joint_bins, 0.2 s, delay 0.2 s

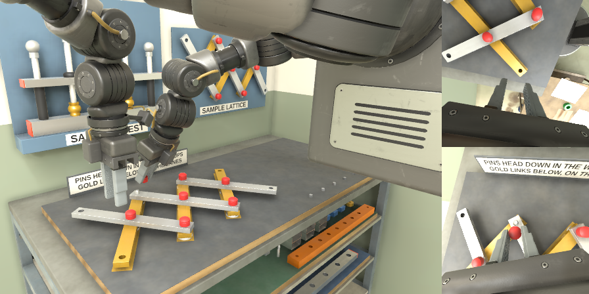R joints 86 -12 -113 64 -54 -20 -31, 628 96 107, 48 14 -87, 29 -96 1, 23. L joints 105 35 -122 115 -64 2 -106, 470 259 161, 0 0 -100, -100 6 0, 32. Torso joints 874. Camera -56 524 433, 66 -69 -30, -72 -70 1

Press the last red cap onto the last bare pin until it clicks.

125 123 125 111 134 135 118 0 128 128 128 128 128 128 128 75 128
